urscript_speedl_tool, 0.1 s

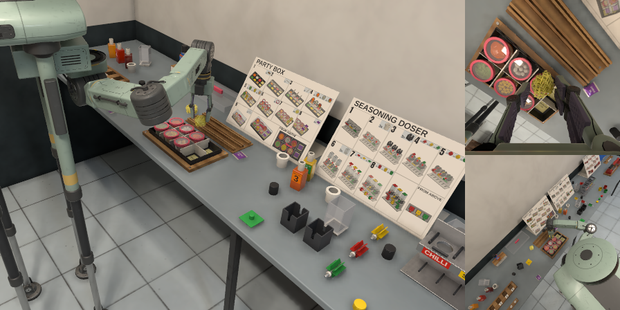R -71 693 1304, 0 100 1, 99 0 -12, 45. Base. Camera 819, 4 55 83, 100 -7 0

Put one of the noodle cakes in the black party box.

speedl(in_tool([-0.181, 0.095, 0.030, 0.01, 0.01, -0.10]), a=5)
rq_move(165)
set_base([0.000, 0.000, 0.00])
